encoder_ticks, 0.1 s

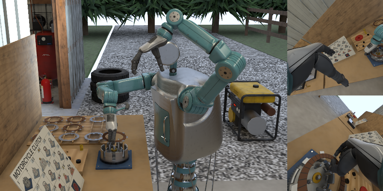R joints 91 9 -82 97 74 -62 16, 432 120 116, 0 0 -100, 28 96 0, 6, tips 18 31 107, 18 61 108, 6 44 70. L joints 22 130 42 101 -52 93 -145, 325 306 496, 0 0 -100, -100 0 0, 96, tips 15 12 123, 21 -106 124, 4 -106 125. Torso joints 273. Base. Camera 777 1563 776, -31 -91 -28, -95 33 0
3088,2149,1117,3155,2891,1344,2227,6,18,31,107,18,61,108,6,44,70,2298,3527,2527,3194,1452,3111,393,96,15,12,123,21,-106,124,4,-106,125,273,0,0,2048

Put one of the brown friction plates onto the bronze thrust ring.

3070,2164,1119,3165,2879,1369,2223,0,18,33,105,19,57,106,6,44,70,2298,3528,2528,3194,1453,3111,394,96,15,12,123,21,-106,124,4,-106,125,273,0,0,2048
